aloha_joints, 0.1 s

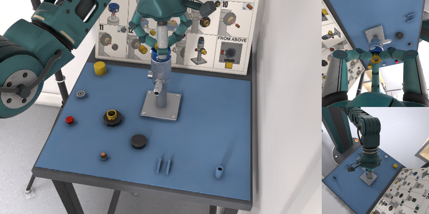R joints 23 32 84 -13 -78 -161, 557 -226 176, 0 1 -100, -72 69 0, 20, tips 0 -17 135, 16 9 136, -16 9 136. Torso joints 804. Base. Camera 14 -358 613, 65 16 -74, 23 -97 -1
[0.395, 0.560, 1.457, -0.234, -1.362, -2.802, 0.13, 0.000, -0.017, 0.135, 0.016, 0.009, 0.136, -0.016, 0.009, 0.136, 0.804, 0.000, 0.000, 0.000]

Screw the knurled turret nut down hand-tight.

[0.343, 0.613, 1.358, -0.496, -1.474, -2.381, 0.03, 0.000, -0.012, 0.132, 0.007, 0.004, 0.131, -0.006, 0.003, 0.130, 0.804, 0.000, 0.000, 0.000]
